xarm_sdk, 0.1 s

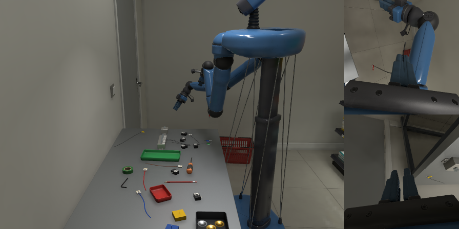R 700 37 112, 21 55 -81, -93 36 0, 13. L 460 -2 348, 61 -34 -72, 28 -75 60, 1. Base. Camera -1052 1655 853, 70 -64 -32, -67 -74 -2
right.set_servo_cartesian([699.8, 37.4, 111.9, -180.0, 36.1, -111.3])
right.set_gripper_position(113)
left.set_servo_cartesian([460.0, -2.4, 348.4, 140.0, -21.1, 37.6])
left.set_gripper_position(7)
base.move(0.0, 0.0, 0.0)

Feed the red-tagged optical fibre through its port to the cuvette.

right.set_servo_cartesian([699.9, 37.4, 111.8, -180.0, 36.1, -111.3])
left.set_servo_cartesian([460.1, -2.3, 348.4, 139.9, -21.1, 37.7])
left.set_gripper_position(0)
base.move(-0.1, 0.1, 0.0)
